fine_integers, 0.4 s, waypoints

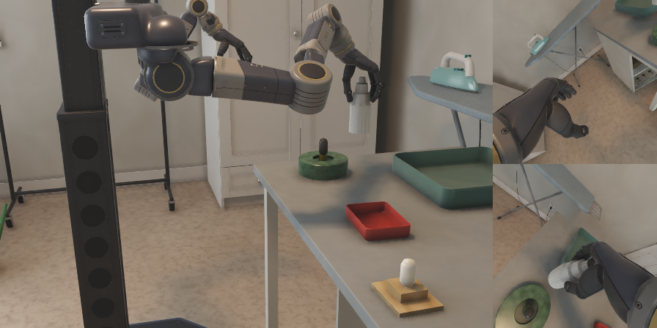R 613 -3 1018, -1 0 -100, 100 -2 -1, 45, tips 16 19 124, 21 79 125, 4 79 125, -12 73 122, -28 75 109. L 349 448 1047, 0 0 -100, -100 0 0, 73, tips 15 -3 124, 21 -91 125, 4 -91 125, -12 -92 122, -28 -93 108. Base. Camera -3 -1386 1312, 20 93 -31, 98 -21 -2
61250,-270,101777,-22442,-21891,131,4516,1556,1932,12425,2139,7947,12518,351,7948,12549,-1211,7296,12164,-2765,7482,10894,34859,44777,104708,22191,-22178,-11,7318,1467,-295,12420,2094,-9133,12535,418,-9091,12520,-1235,-9228,12151,-2788,-9314,10782,0,0,0

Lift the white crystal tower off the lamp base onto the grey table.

65030,-1020,95555,-24804,-19235,11,3067,1815,5075,11424,2046,5964,12125,420,6647,12235,-1214,7289,12167,-2759,7468,10893,34781,44818,104709,22202,-22187,2,7311,1481,-261,12418,2090,-9154,12533,418,-9111,12522,-1239,-9207,12153,-2812,-9369,10746,2,40,-6
